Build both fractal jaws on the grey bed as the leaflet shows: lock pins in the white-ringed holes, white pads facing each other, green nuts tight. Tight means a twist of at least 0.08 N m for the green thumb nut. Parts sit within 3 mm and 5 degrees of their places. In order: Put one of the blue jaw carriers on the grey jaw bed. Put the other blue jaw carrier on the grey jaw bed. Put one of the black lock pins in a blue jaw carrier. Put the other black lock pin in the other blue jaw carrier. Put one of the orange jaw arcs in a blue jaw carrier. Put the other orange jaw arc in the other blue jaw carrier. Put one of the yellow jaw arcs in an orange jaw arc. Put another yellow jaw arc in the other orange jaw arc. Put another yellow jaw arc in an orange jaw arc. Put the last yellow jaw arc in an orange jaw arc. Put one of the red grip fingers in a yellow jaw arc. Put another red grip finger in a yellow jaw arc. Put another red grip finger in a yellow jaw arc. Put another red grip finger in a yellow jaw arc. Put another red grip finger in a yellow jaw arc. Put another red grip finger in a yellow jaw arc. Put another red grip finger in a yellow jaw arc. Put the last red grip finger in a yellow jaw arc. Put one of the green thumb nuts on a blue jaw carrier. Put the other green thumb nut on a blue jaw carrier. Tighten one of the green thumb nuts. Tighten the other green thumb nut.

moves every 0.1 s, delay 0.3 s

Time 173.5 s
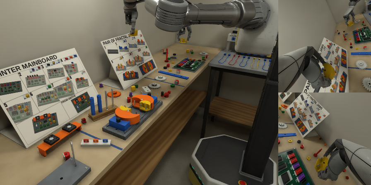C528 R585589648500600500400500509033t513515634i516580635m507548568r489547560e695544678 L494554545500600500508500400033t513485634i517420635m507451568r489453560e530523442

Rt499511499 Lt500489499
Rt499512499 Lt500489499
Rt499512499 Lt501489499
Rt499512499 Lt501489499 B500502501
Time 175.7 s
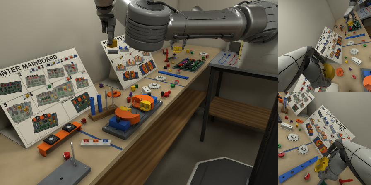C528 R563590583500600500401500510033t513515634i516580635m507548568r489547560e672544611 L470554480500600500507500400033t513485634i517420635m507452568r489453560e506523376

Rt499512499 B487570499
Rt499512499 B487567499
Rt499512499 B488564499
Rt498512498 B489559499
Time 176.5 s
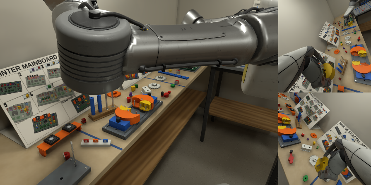C528 R543590527500600500401500511033t513515634i516580635m507548568r489547560e653544555 L450555425500600500506500400033t513485634i517420635m507451568r489453560e485523322

Rt498511499 B494530500
Rt498512499 B495524500
Rt498512499 B497517500
Rt498512499 B499510500
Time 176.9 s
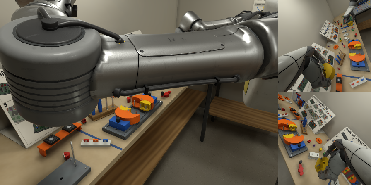C528 R537590509500600500401500511033t513515634i516580635m507548568r489547560e646544537 L443555407500600500506500400033t513485634i517420635m507452568r489453560e478523304

R501499501t498512498
Rt498512498
Rt498512498
Rt498511499
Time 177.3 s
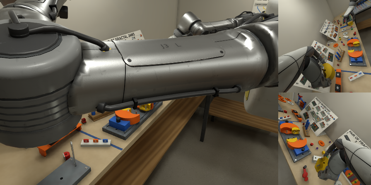C528 R534590502500600500401500511033t513515634i516580635m507548568r489547560e643544530 L440555400500600500506500400033t513485634i517420635m507452568r489453560e475523297

Rt498511499
Rt498511499
Rt498512499
Rt498512499
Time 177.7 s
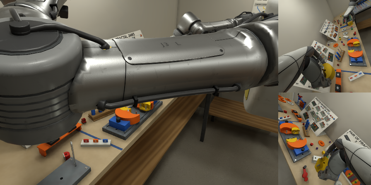C528 R534590503500600500401500511033t513515634i516580635m507548568r489547560e643544530 L440554401500600500506500400033t513485634i517420635m507452568r489453560e475523297

Rt498512499
Rt498512498
R499500498t498512498
R489503487500504500500t498512498
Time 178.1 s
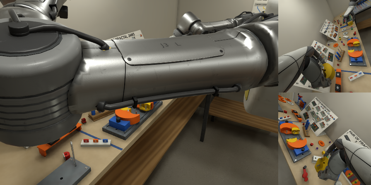C528 R534590503500600500401500511033t513515634i516580635m507548568r489547560e643544530 L440554401500600500506500400033t513485634i517420635m507451568r489453560e475523297

R476508474500509500500t498511499
R467511464501511500500t498511499
R463513461501512500500t498512499
R462512459501513500500t498512499
R462512458501513500500t498512499
